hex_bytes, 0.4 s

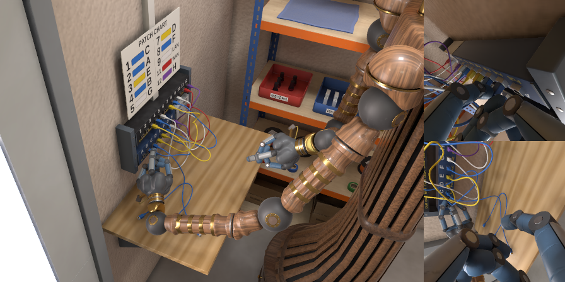R 214 1010 1058, -77 58 27, 27 68 -68, 0, tips 0 17 155, 27 0 179, 0 -24 110, -27 0 179. L -174 1045 1093, -15 -28 95, -98 15 -11, 0, tips 0 -33 117, 10 -6 177, 0 8 149, -12 -8 178. Base. Camera 1254, 3 66 75, 100 -5 0

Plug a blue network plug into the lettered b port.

8017FF805800800800FFF80080D7D280080080080080080080080080080378E7C9800800800FFF8007FE7E98008008008008008008027EB7FB8048007FE
